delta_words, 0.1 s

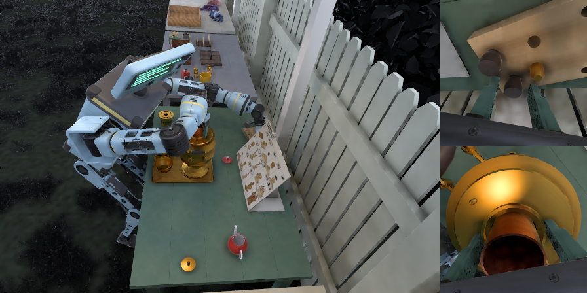R -34 879 1078, 0 100 1, 89 0 -46, 83. L 378 1106 1326, 33 94 -9, 25 0 97, 40. Base. Camera 1155, 6 67 74, 100 -9 0

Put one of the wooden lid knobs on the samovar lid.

R down 1 tipaway 0 open 11 L right 0 close 40 B500500500
